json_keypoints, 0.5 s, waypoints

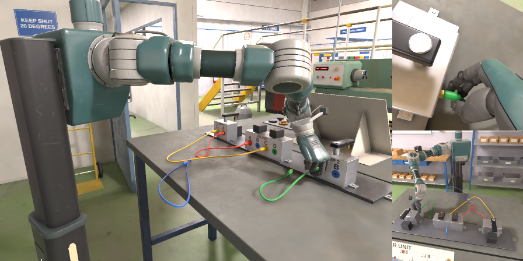R 569 -442 49, 31 17 -93, -44 -85 -30, 0, tips 12 41 123, 29 55 125, 7 50 124, -10 43 56, -22 42 51. Base. Camera -295 -662 415, 73 63 -26, 65 -76 -2
{"arm": {"points": [531.3, -462.8, 161.3, 573.2, -433.7, 52.2, 564.4, -450.6, 46.1], "thumb": [12.3, 41.4, 122.6], "index": [29.2, 55.1, 125.2], "middle": [7.1, 49.8, 123.5], "ring": [-10.3, 42.7, 55.8], "little": [-21.9, 42.1, 50.9]}, "base": [0.0, 0.0, 0.000]}

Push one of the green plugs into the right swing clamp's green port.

{"arm": {"points": [546.4, -467.0, 166.2, 589.4, -437.9, 57.5, 580.8, -454.9, 51.4], "thumb": [20.1, 74.3, 105.7], "index": [19.7, 36.5, 117.2], "middle": [5.0, 34.6, 115.5], "ring": [-10.6, 42.8, 55.7], "little": [-21.4, 41.9, 51.1]}}
